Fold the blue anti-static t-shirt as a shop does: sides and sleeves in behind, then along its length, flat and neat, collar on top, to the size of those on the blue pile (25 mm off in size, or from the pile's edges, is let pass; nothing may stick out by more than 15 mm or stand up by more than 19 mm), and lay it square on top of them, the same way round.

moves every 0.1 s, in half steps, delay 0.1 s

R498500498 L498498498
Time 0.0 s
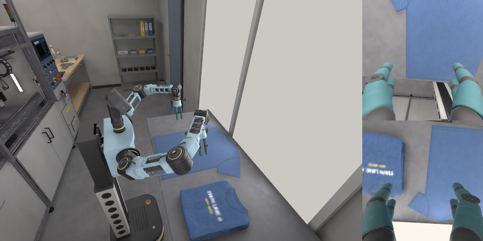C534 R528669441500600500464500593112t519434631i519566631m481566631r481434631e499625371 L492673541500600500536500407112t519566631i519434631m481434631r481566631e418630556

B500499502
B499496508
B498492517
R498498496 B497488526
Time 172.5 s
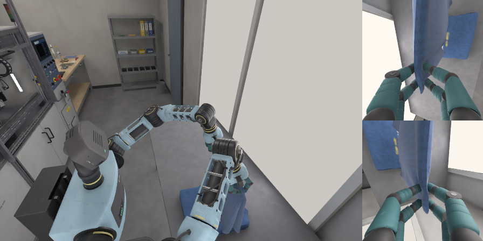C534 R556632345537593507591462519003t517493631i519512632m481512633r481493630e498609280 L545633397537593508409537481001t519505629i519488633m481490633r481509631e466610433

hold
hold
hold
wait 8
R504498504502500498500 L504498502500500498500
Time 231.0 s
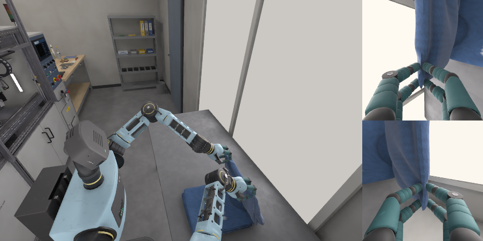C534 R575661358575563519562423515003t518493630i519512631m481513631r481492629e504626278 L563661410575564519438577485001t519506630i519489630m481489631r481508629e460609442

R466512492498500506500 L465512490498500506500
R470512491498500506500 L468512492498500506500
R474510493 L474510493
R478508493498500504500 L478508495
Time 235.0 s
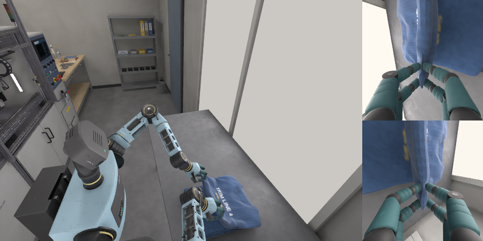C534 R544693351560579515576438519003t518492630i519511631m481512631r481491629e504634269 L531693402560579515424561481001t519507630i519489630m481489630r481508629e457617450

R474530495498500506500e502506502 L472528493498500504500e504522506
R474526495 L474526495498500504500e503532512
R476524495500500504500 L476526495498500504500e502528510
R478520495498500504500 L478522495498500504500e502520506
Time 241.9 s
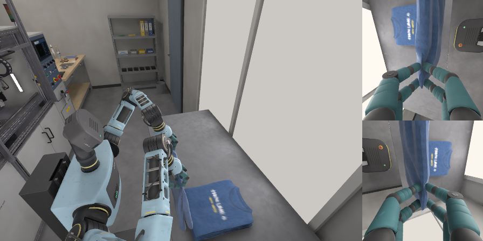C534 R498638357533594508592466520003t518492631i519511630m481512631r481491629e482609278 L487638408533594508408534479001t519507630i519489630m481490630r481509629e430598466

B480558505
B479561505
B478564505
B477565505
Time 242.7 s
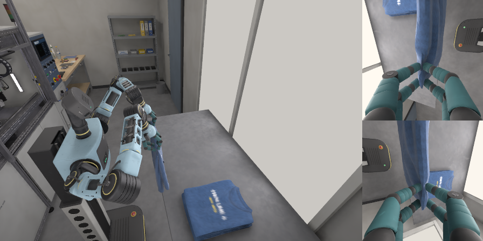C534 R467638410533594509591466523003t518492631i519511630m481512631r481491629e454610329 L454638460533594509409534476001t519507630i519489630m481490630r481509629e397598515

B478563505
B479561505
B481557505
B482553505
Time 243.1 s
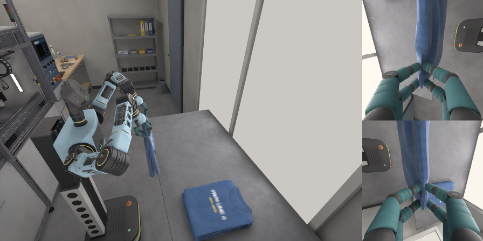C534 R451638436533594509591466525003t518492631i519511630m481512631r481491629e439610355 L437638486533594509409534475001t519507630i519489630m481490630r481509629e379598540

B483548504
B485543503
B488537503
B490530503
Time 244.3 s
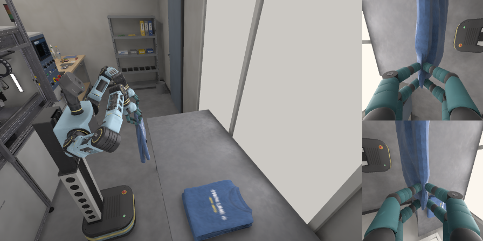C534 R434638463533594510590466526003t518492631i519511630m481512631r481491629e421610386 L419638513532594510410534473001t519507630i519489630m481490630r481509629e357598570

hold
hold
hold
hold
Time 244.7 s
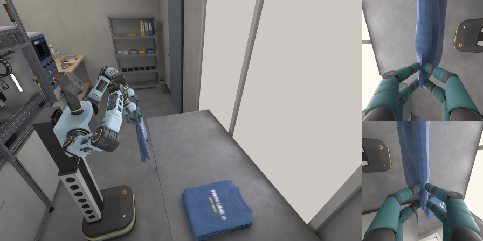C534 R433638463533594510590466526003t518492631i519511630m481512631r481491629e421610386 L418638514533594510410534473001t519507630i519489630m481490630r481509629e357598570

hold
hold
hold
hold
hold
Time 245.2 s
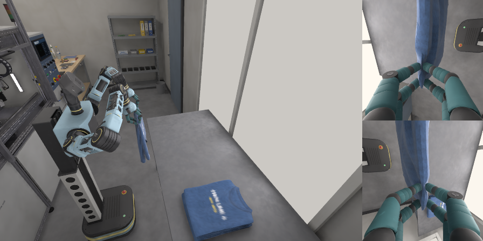C534 R433638463533594510590466526003t518492631i519511630m481512631r481491629e421610386 L419638513533594510410534473001t519507630i519489630m481490630r481509629e357598570

hold
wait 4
R496508498 L496508498
R496518498500500502500 L496518498500500502500
R494532496498500504500 L494530498498500504500
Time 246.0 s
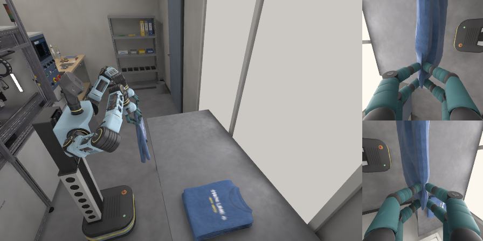C534 R433639463533594510590466526003t518492631i519511630m481512631r481491629e421610386 L418639513533594510410534473001t519507630i519489630m481490630r481509629e357598570

R494540496498500506500 L494540496498500506500
R494552496496500508500 L492552496496500508500
R492560496496500510500 L492560496496502510500
R490568496497500512500 L492566496496500510500
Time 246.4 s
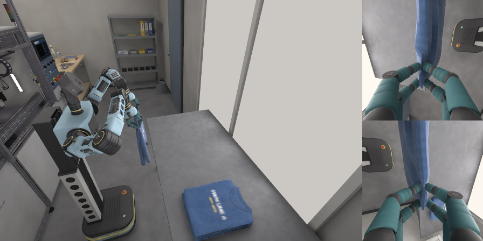C534 R433646463529595508592470527003t518492631i519511630m481512631r481491629e422613385 L418646513529595508409530473001t519507630i519489630m481490630r481509629e359600571

R490572496499500512500 L492572496497500512500e516518505
R490576494497500512500 L490578494497500512500e518518503
R490580493497500512500 L490580494497502512500e520522505
R490582493497500512500 L490582494497502512500e522526505
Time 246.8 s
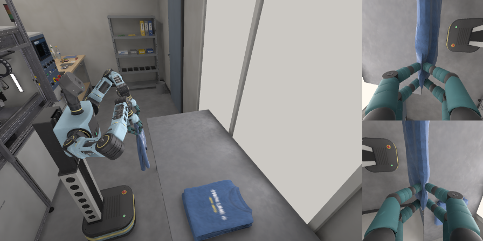C534 R431660462522597506593477527003t518492631i519511630m481512630r481491629e424618384 L416660512522597507407523472001t519507630i519490630m481490630r481509630e361604572

R490582494497500512500 L490582496497500512500e524528505
R490580494497500514500 L490580494497500512500e526528503
R490576494497500512500 L490576494495500512500e526528501
R490572494497500512500 L490572496497500512500e524526501
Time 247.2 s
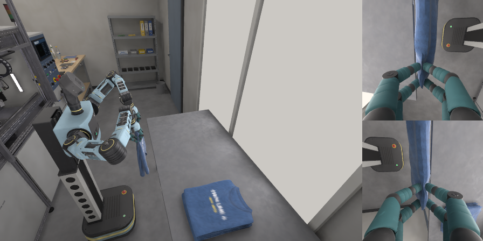C534 R430674461514599504595485528003t518492631i519511630m481512630r481491629e426624383 L415674511514599505405515473001t519507630i519490630m481490630r481509630e366608573

R490568494496500510500 L490566496496500510500e522526501
R492560496498500510500 L492560496496500508500e520524499
R492550496498500508500 L492552496496500508500
R494540498498500506500 L494542498
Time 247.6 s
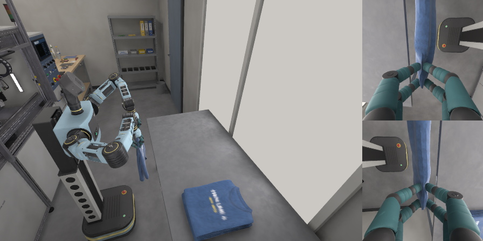C534 R428686460508600502596492528003t518492631i519511630m481511630r481491629e427629383 L414686511508600502404508472001t519507630i519490630m481490630r481509630e370613573

R494530498498500504500 L494530498498502504500
R496518498 L496518498
L496506498500500502500
L498500500
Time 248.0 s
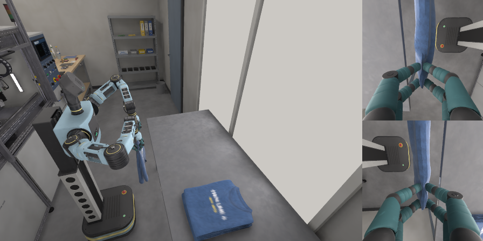C534 R428691460505600501596495528003t518492631i519511630m481511630r481491629e428632383 L413691510505600501404505473001t519507630i519490630m481490630r481509630e372616572

hold
hold
hold
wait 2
R498500500 L500498500
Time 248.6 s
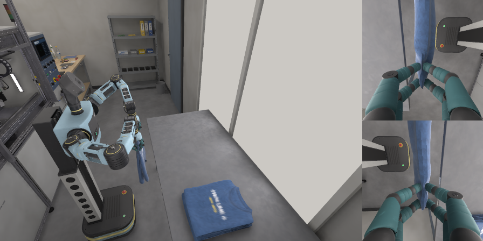C534 R428691460505600501596495528003t518492631i519511630m481511630r481491629e428632383 L413691510505600502404505472001t519507630i519490630m481490630r481509630e372616572

hold
hold
R498498500
hold
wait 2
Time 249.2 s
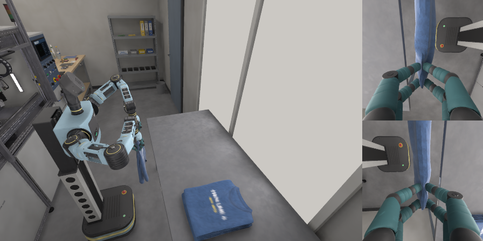C534 R428692460505600501596495528003t518492631i519511630m481511630r481491629e428633383 L413691511505600502404505472001t519507630i519490630m481490630r481509630e372616572

hold
B502500500
B508500500
B517500500
B526500500
L504502502 B534500500
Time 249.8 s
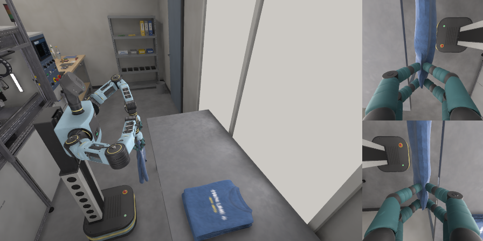C534 R430691461506600501596494528003t518492631i519511630m481511630r481491629e431633384 L416691511505600502404506472001t519507630i519490630m481490630r481509630e376616573

B541500500
B547500500
B551500500
B553500500
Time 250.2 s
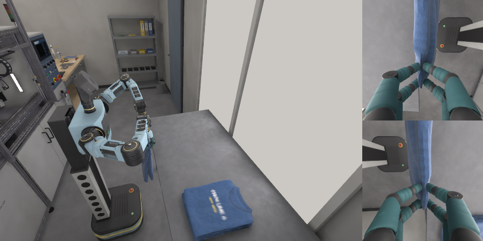C534 R448692466505600501596495528003t518492631i519511630m481511630r481491629e448633389 L433691516505600502404505472001t519507630i519490630m481490630r481509630e392616578

B553500500
B553500500
B551500500
B547500500
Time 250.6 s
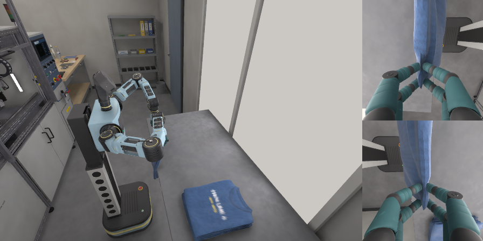C534 R470692473505600501596495528003t518492631i519511630m481511630r481491629e470633396 L456691523505600502404505472001t519507630i519490630m481490630r481509630e414616585

B541500500
B534500500
B527500500
B519500500
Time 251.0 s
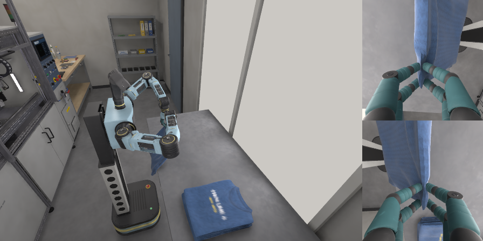C534 R488692478505600501596495528003t518492631i519511630m481511630r481491629e488632401 L474692528505600502404505472001t519507630i519490630m481490630r481509630e432616590

B509500500
hold
hold
hold
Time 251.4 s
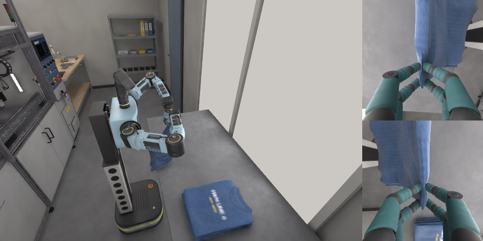C534 R493692479505600501596495528003t518492631i519511630m481511630r481491629e493632402 L478691530505600502404505472001t519507630i519490630m481490630r481509630e437615591

hold
hold
hold
hold
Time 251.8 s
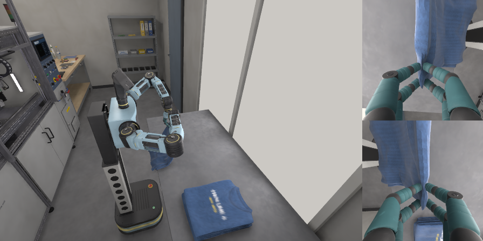C534 R492692479505600501596495528003t518492631i519511630m481511630r481491629e492633402 L478691529505600502404505472001t519507630i519490630m481490630r481509630e437616591

hold
hold
hold
hold
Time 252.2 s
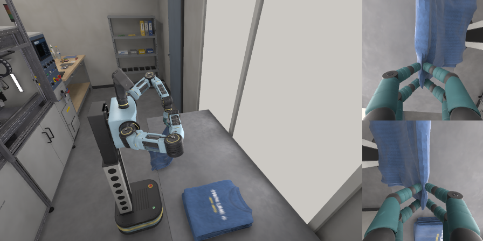C534 R492691479505600501596494528003t518492631i519511630m481511630r481491629e492632402 L478691529505600502404505472001t519507630i519490630m481490630r481509630e437616591

hold
hold
hold
R506502500 L504502502
R514506503500500502500 L514508503
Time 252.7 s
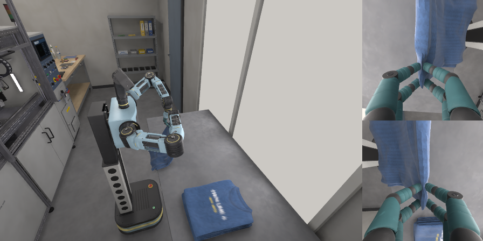C534 R492691479505600501596495528003t518492631i519511630m481511630r481491629e492633402 L478691529505600502404505472001t519507630i519490630m481490630r481509630e437616591

R522512505 L522512505498500502500
R526514505500500504500 L526516505498500504500
R530516507498502504500 L530518507
R534518506498500504500 L534520506498500504500
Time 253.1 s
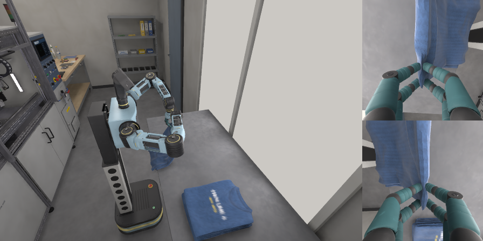C534 R496693480504600501596496528003t518492631i519511630m481511630r481491629e493634403 L481693530503600501404504472001t519507630i519490630m481490630r481509630e438617591

R536522506498500504500 L536522508498500504500
R538524508498500504500 L538524508498500504500
R540528508498500506500 L540526508498500504500
R542530508498500506500 L543528510498500504500
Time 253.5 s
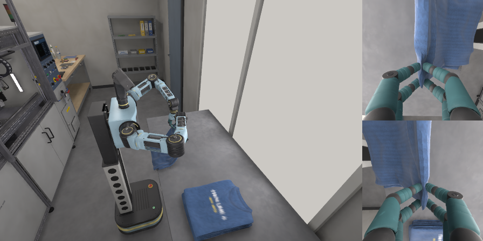C534 R502697481501600500596500527003t518492631i519511630m481511630r481491629e494636405 L488697531500600500404500472001t519507630i519490630m481490630r481509630e442620589

R544530508500500506500 L545530510498500506500
R545532510500500506500 L545532510498500506500
R545534510498500506500 L544534508498500506500
R545536510498500506500 L545536510498500506500
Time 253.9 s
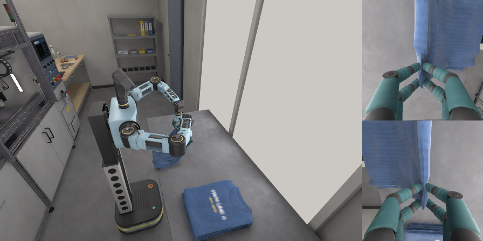C534 R510703483496600499596504527003t518492631i519511630m481511630r481491629e496639409 L496703533496600499404496472001t519507630i519490630m481490630r481509630e447625586

R543536510498500506500e508514534 L543538510498500506500
R542538508498500506500 L541538510498500506500e529528471
R540538508498500506500 L540540508498500506500
R540540508498500506500 L540540508498500506500
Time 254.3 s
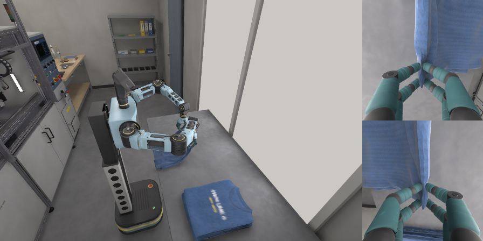C534 R518710484491600497596509527003t518492631i519511630m481511630r481491629e497642415 L504710535491600498404491472001t519507630i519490630m481490630r481509630e452630581

R538540508498500506500 L538542508498500506500
R536542508498500506500 L536540508498500506500
R532540508498500504500 L532540508498500504500
R530538507498500504500 L530538507498500504500
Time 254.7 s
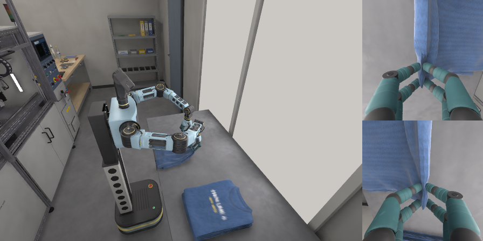C534 R526717486486599496595515527003t518492631i519511630m481511630r481491629e498646422 L511717536486599497405486472001t519507630i519490630m481490630r481509630e456637575

R526536505498500504500 L526536505498500504500
R524534505500500504500 L524534505498500504500
R522532505500500504500 L522532503498500504500
R520528503 L518530503
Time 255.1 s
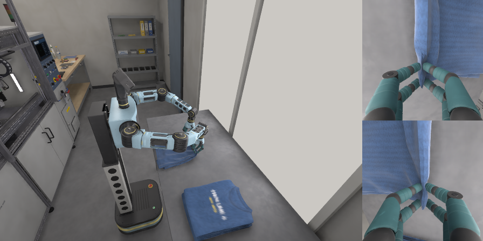C534 R531724487482598495595518527003t518492631i519511630m481511630r481491629e498651428 L517724537482598495406482472001t519507630i519490630m481490630r481509630e460643569

R514526503498500502500 L514526501500500502500
R510520502 L510522502
R504514500 L506514500500500500500
R500506500500500500500
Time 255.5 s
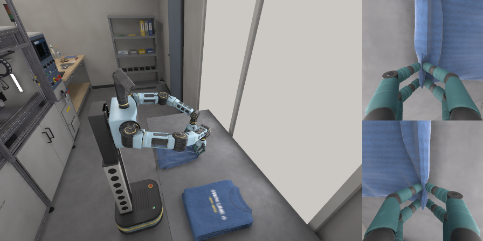C534 R534729488480598494594521527003t518492631i519511630m481511630r481491629e497654434 L520729538480598494406479473001t519507630i519490630m481490630r481509630e462649563

L498500500
hold
hold
hold
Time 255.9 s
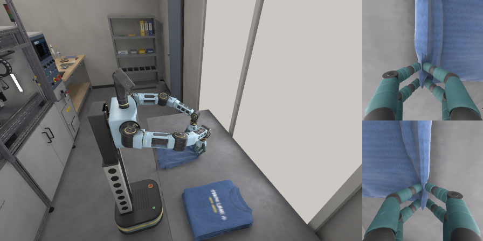C534 R535730488480598494594521527003t518492631i519511630m481511630r481491629e497655435 L520730538480598494406480473001t519507630i519490630m481490630r481509630e462650563

Rt500485500i500512501m500512501r500486502 L498500500t500516500i500487501m500487501r500514501
R500500500t501478500i500518501m500518501r500480502 Lt500523500i500481501m500481501r500520501
Rt501478499i500520500m500519500r500479501 L498502500t500524500i500479501m500479501r500522501
Rt500492500i500509500m500509500r500490500 Lt500508500i500491500m500491500r500509500
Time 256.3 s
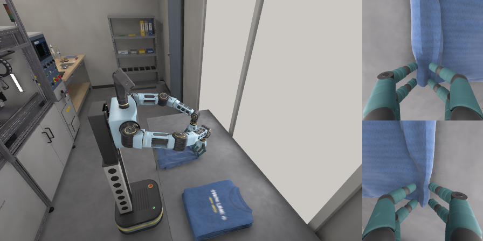C534 R535730488480598494594521527030t519476631i519522631m481523631r481478631e497655435 L521730538480598494406480473030t519524631i519478631m481478631r481522631e462650562

R498500500t500502501i500501500m500501500r500499500 Lt500498500i500499500m500499500r500501500
Ri500497500m500497500r500503500 Lt500491499i500514497m500514497r500486497
Rt500503500r500503500 Lt500482495i500529490m500530490r500470490
Lt500474489i500540479m500541479r500460479
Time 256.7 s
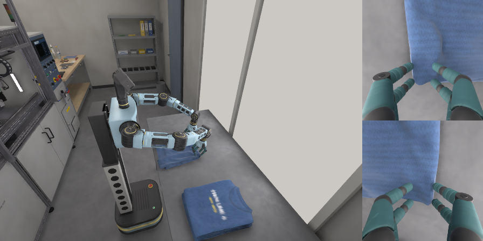C534 R535730488480598494594521527036t519474631i519526631m481527631r481473631e497655435 L521730538480598494406480473028t519524630i519479630m481479630r481521630e462650562

Lt500505502i500491503m500490503r500509503
R496496498r500501500 L498496500m500481506r500519506
Lm500478506r500522506
R498494498 L496494500m500490502r500510502
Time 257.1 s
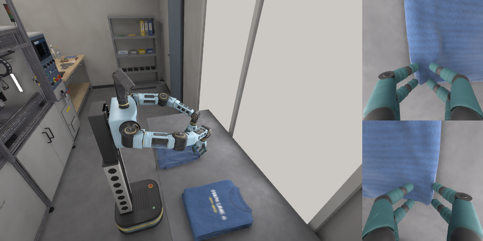C534 R535730488480598494594521527035t519475631i519526631m481526631r481475631e497655435 L521730538480598494406480473024t519522630i519482629m481479631r481521630e462650562

R498492500 L496492500i500495501m500498500r500502500
R498488500 L496488500m500502499
R496484500500500498500 L496484500500500498500
R494478498502500496500 L494478498502500496500r500499500
